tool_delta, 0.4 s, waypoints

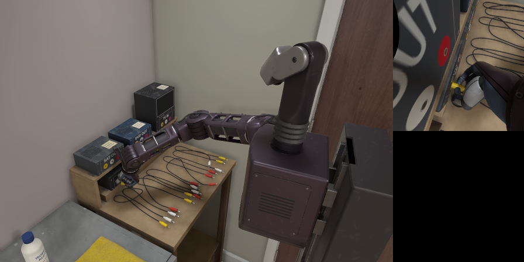R -282 769 857, -65 75 -12, 48 53 70, 0, tips 13 30 91, 15 48 92, 5 38 53, -9 36 47, -18 35 43. Base. Camera 1619, 1 51 86, 100 -3 0

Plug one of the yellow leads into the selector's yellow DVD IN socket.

R498501499501500499512t501492500i499509499m500497507r501498506l501498505 B499500500
